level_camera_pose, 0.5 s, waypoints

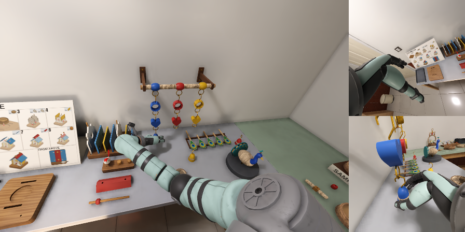R -59 527 530, 9 59 80, 100 -1 -10, 45, tips 13 10 105, 18 66 105, 3 68 105. L -375 -34 33, 0 100 0, 66 0 -75, 81, tips 13 10 103, 18 -89 104, 3 -89 105. Base. Head -41 31. Camera 600, 4 58 81, 100 -7 0
R485632382509559580600499490045t500500500i500500500m500500500 L406491258500600500566500425081t500500500i500500500m500500500 B500500500 E500500

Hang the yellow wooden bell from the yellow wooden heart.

R485632378509559580600499490063t500490500i500513501m500512500 E501500
